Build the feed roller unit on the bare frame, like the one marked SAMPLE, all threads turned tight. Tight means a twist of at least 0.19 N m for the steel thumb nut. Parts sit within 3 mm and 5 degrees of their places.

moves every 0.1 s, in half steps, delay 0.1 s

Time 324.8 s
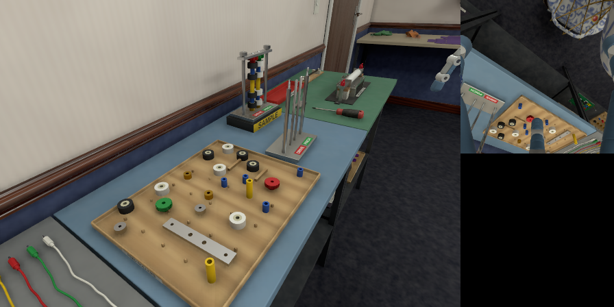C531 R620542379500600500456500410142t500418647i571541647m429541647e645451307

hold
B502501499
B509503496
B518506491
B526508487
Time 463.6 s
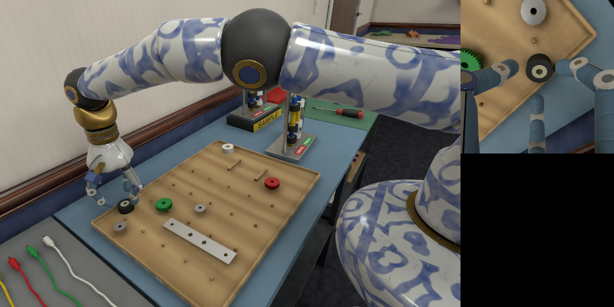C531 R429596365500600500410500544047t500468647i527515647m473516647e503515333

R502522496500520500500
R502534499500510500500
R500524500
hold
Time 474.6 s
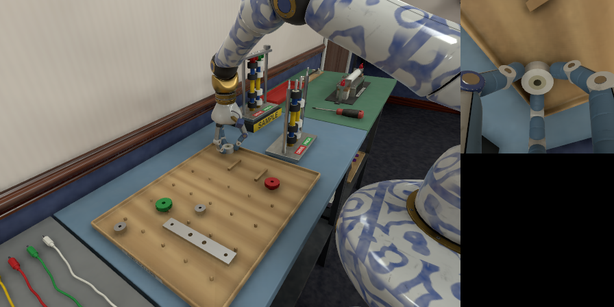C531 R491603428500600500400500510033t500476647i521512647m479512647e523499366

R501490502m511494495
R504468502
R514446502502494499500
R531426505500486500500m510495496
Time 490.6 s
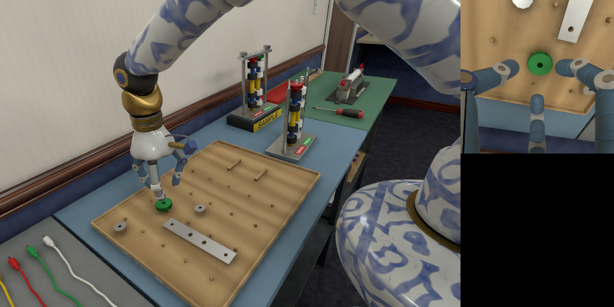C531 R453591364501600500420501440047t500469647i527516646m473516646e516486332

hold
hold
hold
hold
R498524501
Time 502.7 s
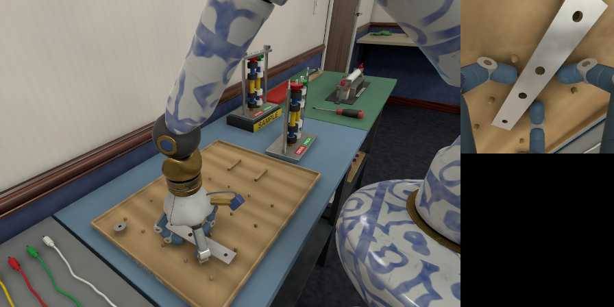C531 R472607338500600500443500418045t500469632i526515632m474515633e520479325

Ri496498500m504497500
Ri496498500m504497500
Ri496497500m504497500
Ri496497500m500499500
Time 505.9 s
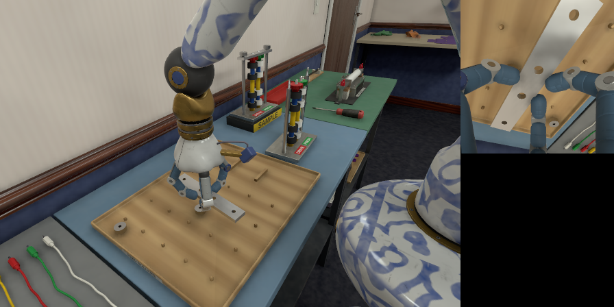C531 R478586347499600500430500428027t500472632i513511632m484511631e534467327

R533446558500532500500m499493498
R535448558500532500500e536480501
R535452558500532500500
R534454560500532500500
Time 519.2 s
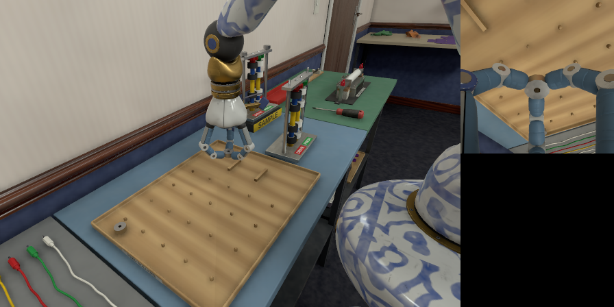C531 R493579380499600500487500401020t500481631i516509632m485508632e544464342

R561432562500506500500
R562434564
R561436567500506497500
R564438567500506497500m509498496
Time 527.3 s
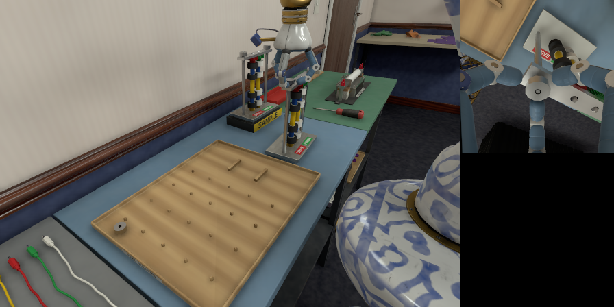C531 R534552420501600500554499584035t500474633i522512632m478513633e545464343

R500498500498392501500
R500498500500392500500e519494506
R500498500500392500500
R498498501500392500500
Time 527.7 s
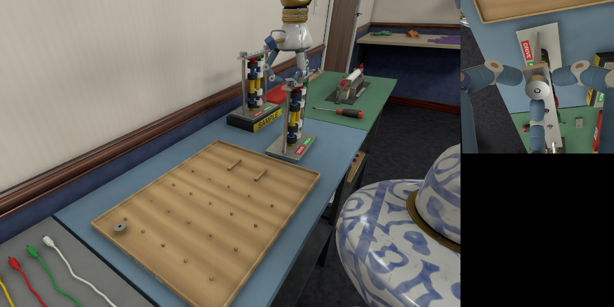C531 R534552420500600500475500597035t500474633i522512632m478513633e551462345

R501498502498392501500
R500498500498394501500
R500498500500392500500
R500500500500392500500
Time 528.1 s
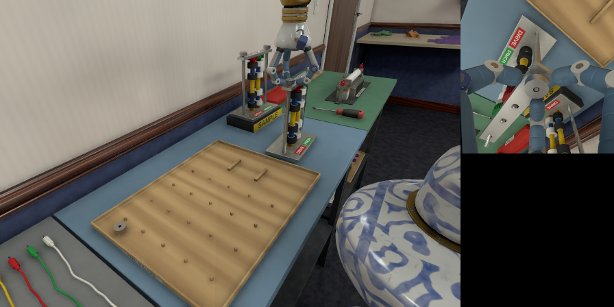C531 R533551420500600500408500540035t500474633i522512632m478513633e555460347

R500500500500394500500
R500500500500392500500
R500498500500392500500
R500498500498394501500e508498504
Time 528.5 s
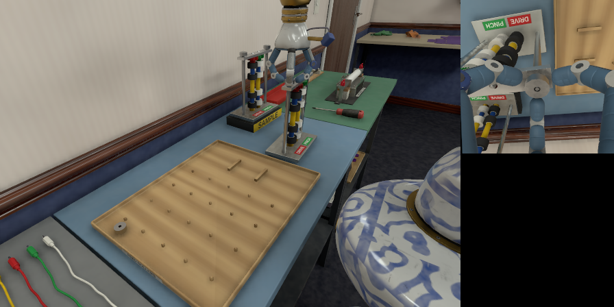C531 R534552420501600500405501470035t500474633i522512632m478513633e559460348

R500500500498392501500
R500500500500396500500
R500500500500422500500
R500500500500450500500
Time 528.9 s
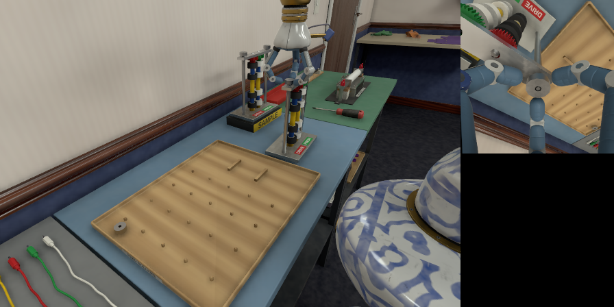C531 R534551420500600500461500408035t500474633i522512632m478513633e561459349

R500500500500476500500
hold
hold
hold
Rt500507500i496498500m504498500
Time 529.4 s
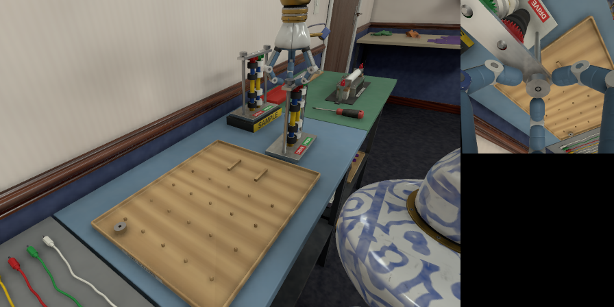C531 R534552420500600500476500403035t500474633i522512632m478513633e562459350

hold
Ri496498500m504498500
Rt500503500i496498500m504498500
Rt500503500i496498500m504497500
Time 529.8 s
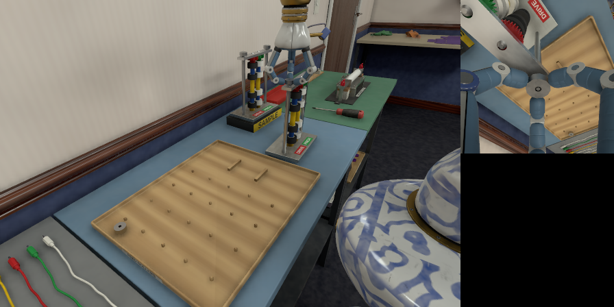C531 R534552420500600500476500403026t500481633i519511632m481511633e562459350

Rt500498500i496498500m504497500
Rt500500499i499500499m501500499
Rt500503497i496498497m503498497
R500500500t500506497i493496495m507496495
Rt500507496i491495494m509495494
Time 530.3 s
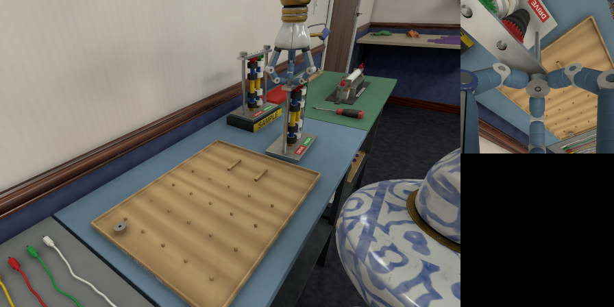C531 R534552420500600500476500403022t500481632i517510633m484509632e562459350

R500498500500522500500t500506497
R500498500500564500500m508496495
R500498500500594500500
R500500500500602500500
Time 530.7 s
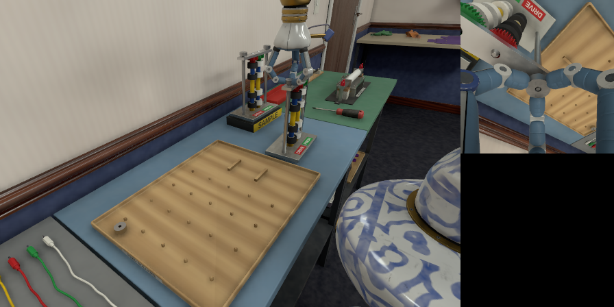C531 R534552420500600500455500410020t500482632i516509632m485509632e562459349

R500500500500602500500
R500500500500602500500
R500500500500604500500
R499500498500604500500e480504490
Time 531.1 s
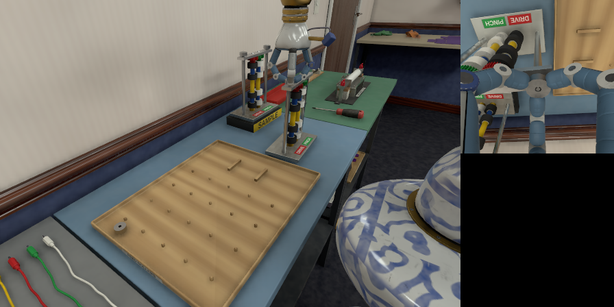C531 R534552420500600500403500476020t500482632i516509632m485509632e559460348

R499500498500602500500
R499500498499602498500
R500500500499604498500
R500500500502602499500
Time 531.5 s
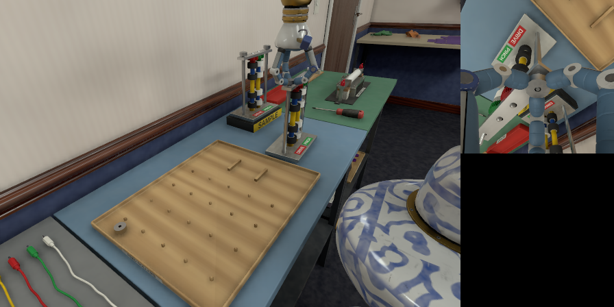C531 R534552420500600500414500551020t500482632i516509632m485508632e555460347

R499500498502602499500
R499500498500604500500
R498500501500604500500e476508491
R498500501500602500500
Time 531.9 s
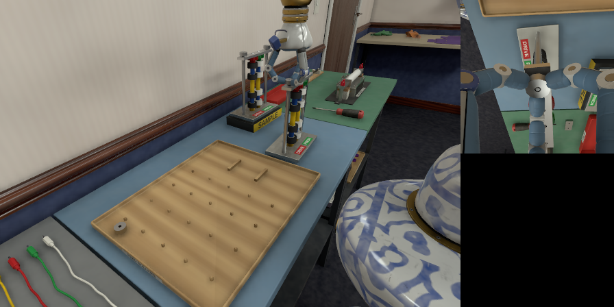C531 R534552420500600500474500597020t500482632i516509632m485508632e552461345

R498500501500602500500
R498500501500604500500i491497495
R498500501502604499500
R500500500502602499500e467514489
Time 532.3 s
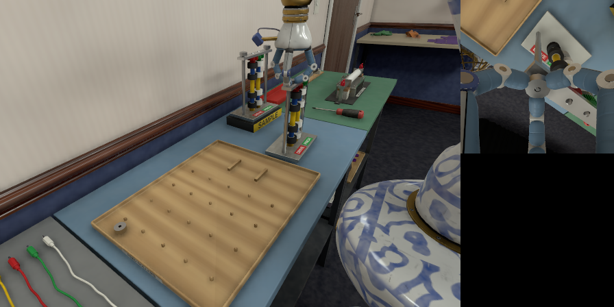C531 R534552420500600500549500587020t500482632i516509632m485508632e547463344

R500500500500602500500
R500502500500604500500
R501502502500602500500
R501502502499602498500
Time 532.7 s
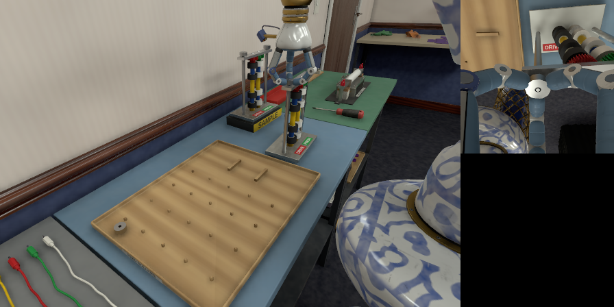C531 R534552420500600500596500528020t500482632i516509632m485509632e540466342

R501502502500602497500
R501502502500604497500e460528492
R501502502500604500500
R501502502500602500500
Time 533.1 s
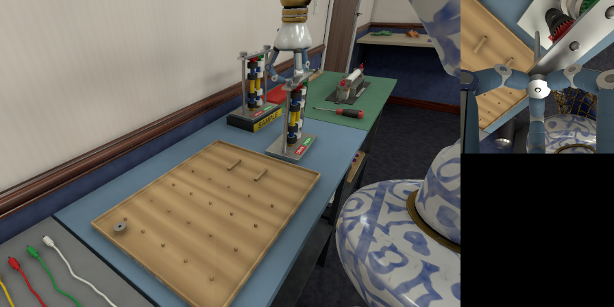C531 R533552420500600500588500453020t500482632i516510632m484509632e533471340

R503502500500588500500
R503502500499562498500
R503502500499536498500
Ri492496496m509497496
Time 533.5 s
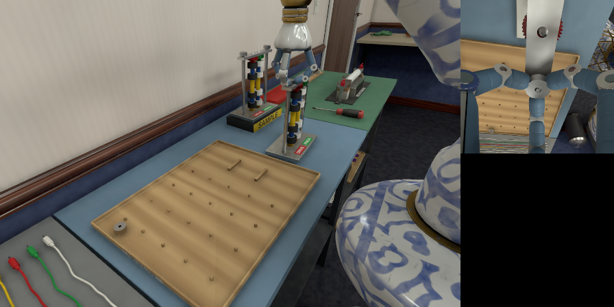C531 R533552420500600500550500413020t500482632i515510632m484509632e527476340

hold
hold
R503502500500496500500t500503499i496498498m505498498
R503502500500492500500t500499500i499500500m500499500
R502500499500482500500i501500500m499500500
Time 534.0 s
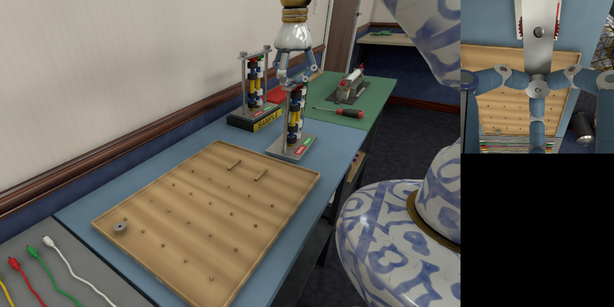C531 R533552420500600500547500412020t500482632i516510632m484509632e526476340

R502502499500468500500t500498500i502501500m499501500
R501502502500436500500t500498500m499502500e517486503
R501500502500408500500t500497500i502501500m498502500
R500498500500394500500t500495500i504502500m496504499
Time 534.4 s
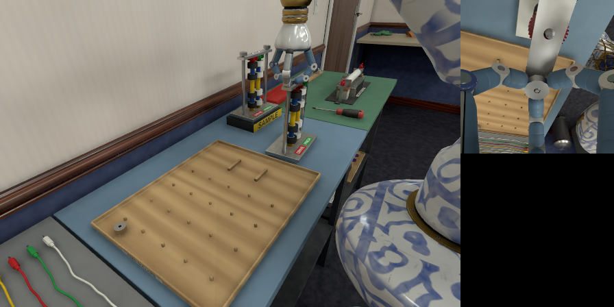C531 R534552420500600500569500428024t500480632i517511632m482509633e529474340

R500498500498392501500m496503500
R500498500498392501500i503501500
R500500500501392502500e532478506
R500500500501392502500
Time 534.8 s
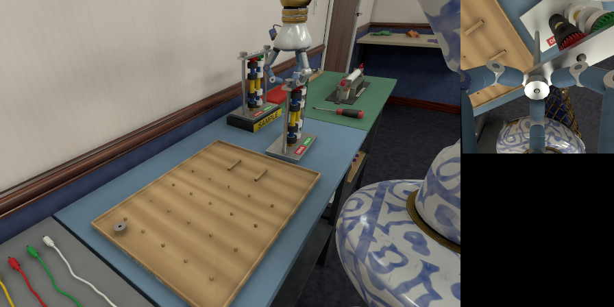C531 R534552420501600500600499499033t500475632i521513632m478513632e537468341

R500498500500394500500
R500498500498394501500
R500500500498392501500
R500500500500392500500
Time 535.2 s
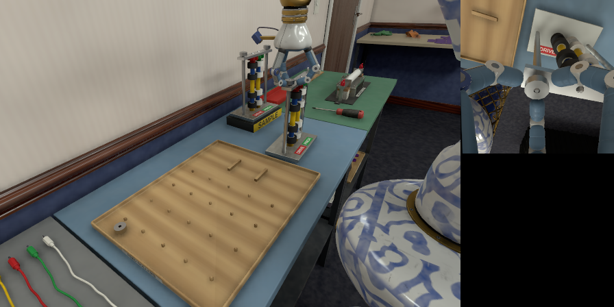C531 R534552420500600500570500572034t500475632i522513632m478513632e544464343

R500498500500392500500
R500498500498392501500
R500498500498392501500e519494506
R500500500500392500500
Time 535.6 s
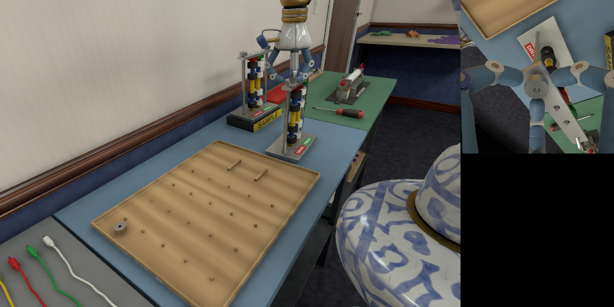C531 R534552420501600500496500600034t500475632i522513632m478513632e550462345

R499500498500392500500
R500500500498392501500
R500500500498394501500
R500498500500394500500
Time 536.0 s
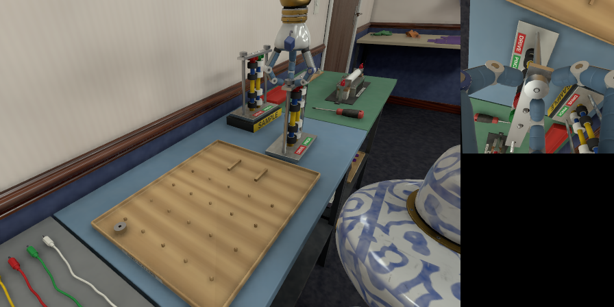C531 R534552420501600500424500565034t500475632i522513632m478513632e554461346

R500498500500392500500
R500500500500392500500
R500500500498392501500
R500498500498392501500
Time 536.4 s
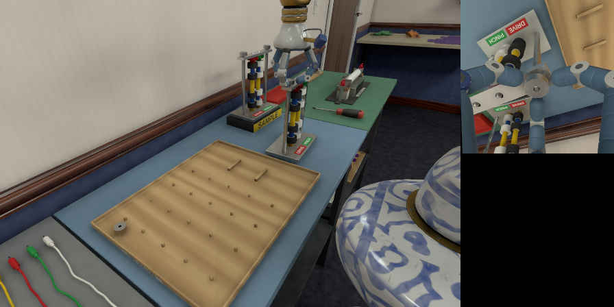C531 R534552420501600500400501490034t500475632i522513632m478513632e558460348

R500498500500392500500
R500500500500392500500
R500500500500398500500e507500502
R500500500500422500500
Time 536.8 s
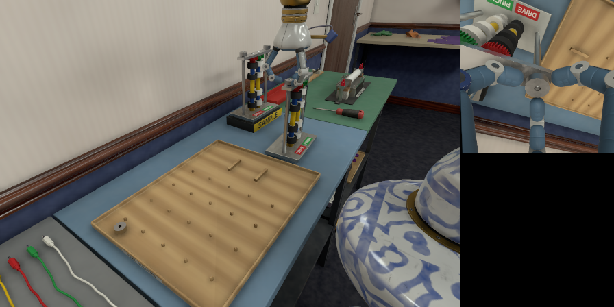C531 R534552420500600500431501428034t500475632i522513632m478513632e561459349

R499500498500450500500
R500500500500476500500
hold
hold
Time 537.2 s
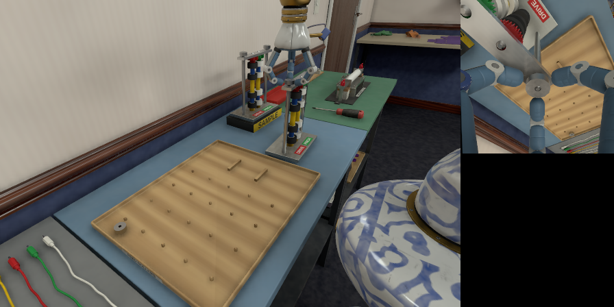C531 R534552420501600500476500403034t500475632i522513632m478513632e562459350

Rt500504500i498499500m502499500
Rt500506500i496498500m504498500
hold
Rt500503500i496498500m504498500
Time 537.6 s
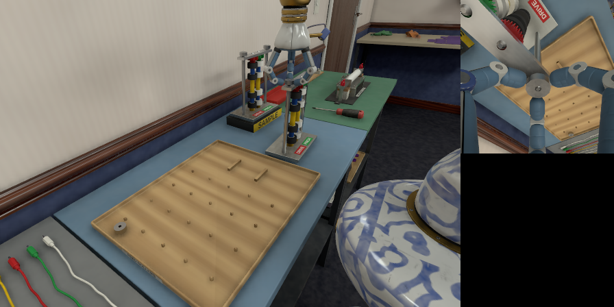C531 R533552420501600500476500403028t500480632i519511632m480512633e562459350

Rt500502500i496498500m504497500
Rt500503500i496497500m504497500
Rt500498500i501500500m504497500
Rt500500499i498499498m502499498
Rt500503498i494497496m505498496
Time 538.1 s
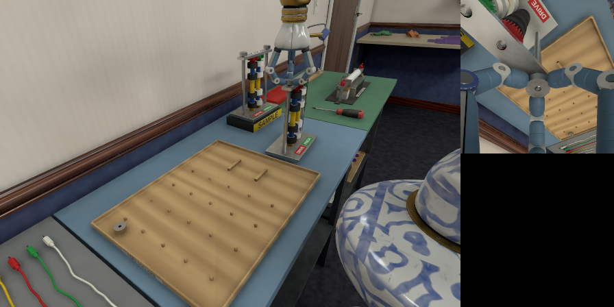C531 R533552420501600500476500403022t500480633i517510633m484509633e562459350

Rt500505498i493496496m506497496
R500498500500506500500t500504498
R500498500500542500500
R501500502500582500500
R501500502500600500500i493496496
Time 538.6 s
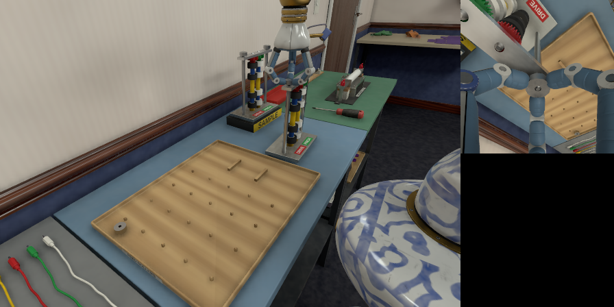C531 R533552420501600500463501407020t500482632i517509632m485509632e562459349

R500498500500602500500t500504498i492496496m506496496
R502500499500602500500t500505497i491496495m507496495
R502500499500602500500i491495495
R500500500500604500500m508496495
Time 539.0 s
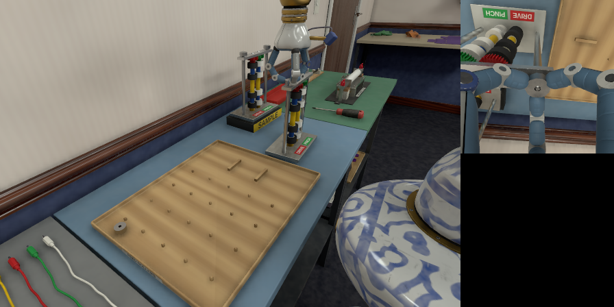C531 R534552420500600500414500449020t500482632i516509632m485508632e559460349

R500500500500604500500e478502491
R500500500500604500500i491496495
R500500500502602499500
R500500500502602499500
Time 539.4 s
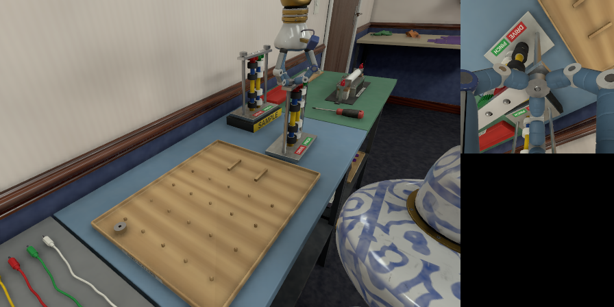C531 R534552420500600500406500533020t500482632i516509632m485508632e556460347

R500500500500604500500
R500500500500604500500
R500500500500602500500
R500500500500602500500e476508491
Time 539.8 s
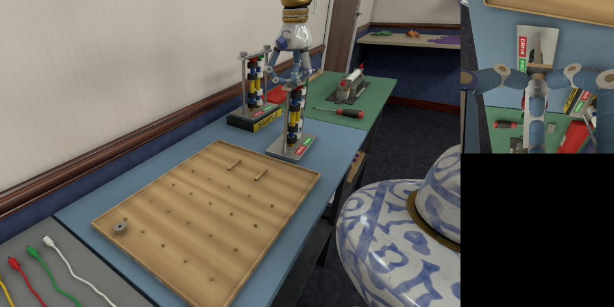C531 R534552420500600500448500585020t500482632i516509632m485508632e552461346

R500500500500604500500
R500500500502602499500
R500500500502602499500
R500500500500602500500
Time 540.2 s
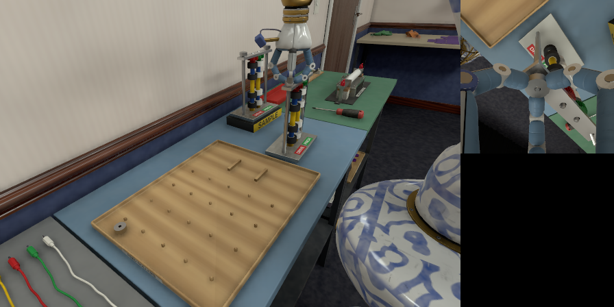C531 R534552420500600500531500595020t500482632i516509632m485508632e547463344

R500500500500602500500
R500502500499602498500e464518492
R500502500499604498500
R501502502502604499500
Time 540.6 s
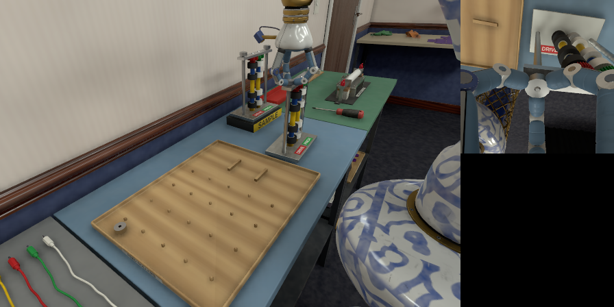C531 R534552420500600500588500547020t500482632i516509632m485508632e541465342

R501502502502602499500
R501502502499602498500
R501502502499604498500e459530495
R501502502500602500500
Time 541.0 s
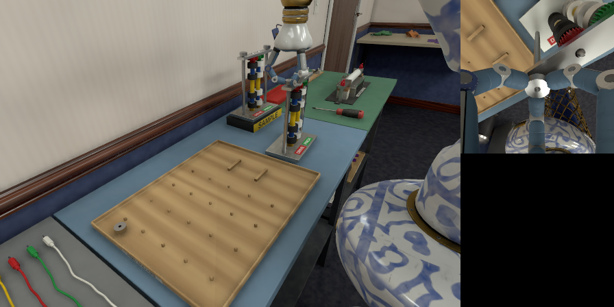C531 R534552420500600501598500481020t500482632i516509632m485508632e534470340

R501502502500598500500
R501502502499576498500
R501502502499548498500
R503502500500522500500
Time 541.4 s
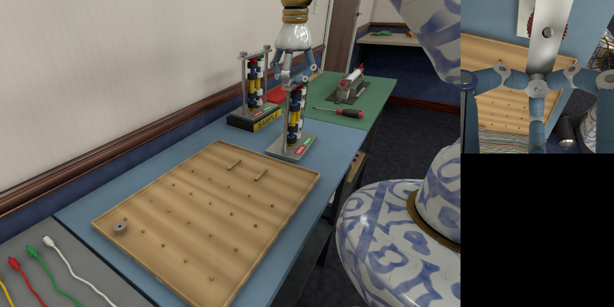C531 R533552420500600500556500417020t500482632i516509632m485508632e527475340

hold
hold
R503502500499498498500t500504498i494497497m506497497
R503502500499492498500t500501499i498499499m502499499
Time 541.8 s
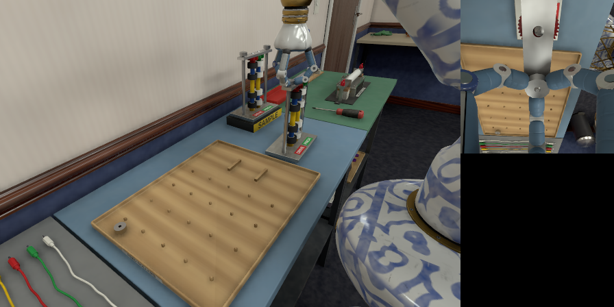C531 R533552420500600501547501412020t500482632i515509632m485508632e526476339

R503502500500482500500t500499500i501500500m500501500
R501500502500468500500t500498500i501501500m499501500
R501500502500438500500t500498500i502501500m499501500
R501500502498408501500t500498500i502501500m499501500e528478504
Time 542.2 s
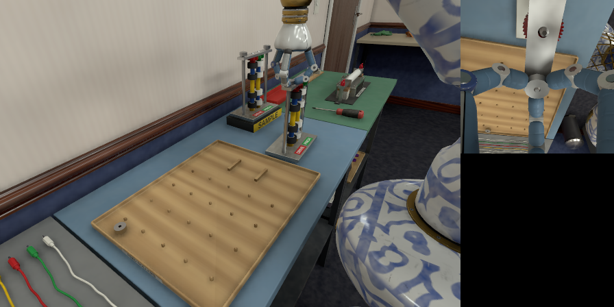C531 R534552420501600501558500419023t500480632i516510632m483508632e527475339

R502500499498394501500t500495500i505502500m496503499
R500500500500392500500t500496501m496504500
R500498500501392502500
R500498500501392502500
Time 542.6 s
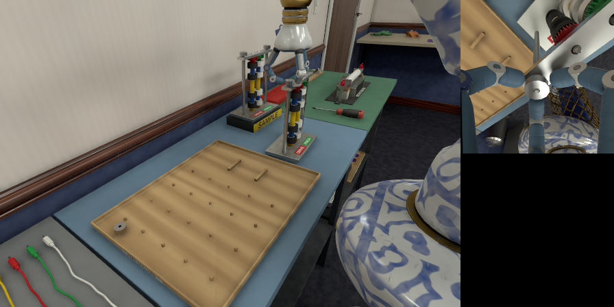C531 R534552420501600500598499479031t500476632i520512632m480511632e534470341

R500500500500392500500t500499500
R498500501500392500500
R498498501498392501500e526488508
R500498500498392501500
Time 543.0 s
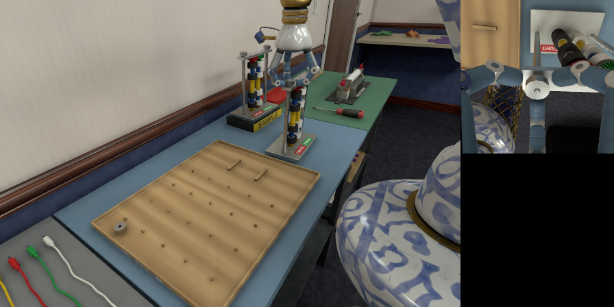C531 R534552420501600501582499557034t500475632i522513632m478513632e542465342

R500500500500394500500
R500498500500394500500
R500498500500392500500
R500500500498392501500
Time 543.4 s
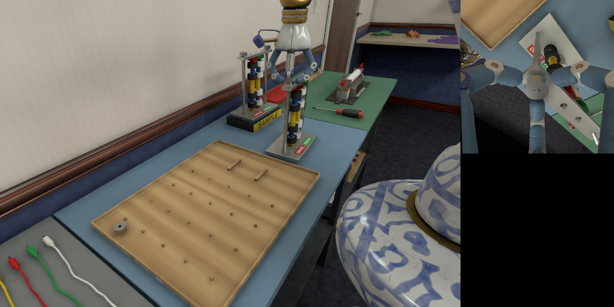C531 R534552420501600500526499597035t500474632i522513632m478513632e548463344

R500500500498392501500
R500498500500392500500
R500498500500392500500
R500500500498394501500
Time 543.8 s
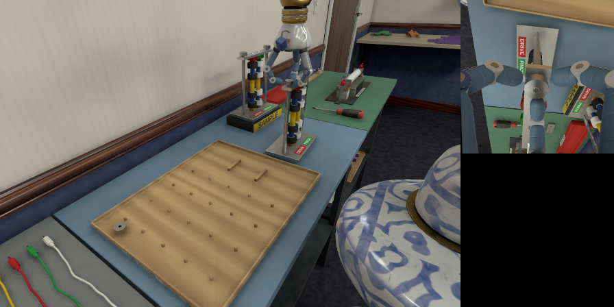C531 R534552420500600500447500585035t500474632i522513632m478513632e554461346

R500500500498392501500e511498505
R500500500500392500500
R499500498500392500500
R503500500500394500500
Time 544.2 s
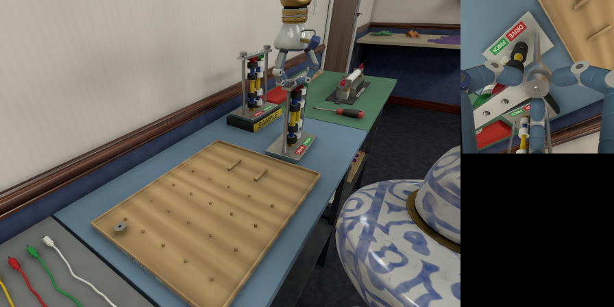C531 R533552420500600500401500510035t500474632i522513632m478513632e557460347

R500498500500392500500
R500498500500392500500
R500500500500392500500
R500500500500398500500
